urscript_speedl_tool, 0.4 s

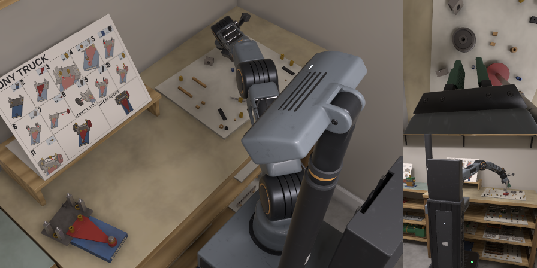R 120 1091 1331, 24 85 47, 90 0 -45, 26. Base. Camera 1186, 0 76 65, 100 0 0

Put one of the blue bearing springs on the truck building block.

speedl(in_tool([-0.047, 0.001, 0.077, 0.00, 0.00, 0.00]), a=5)
rq_move(184)
set_base([0.000, 0.000, 0.000])
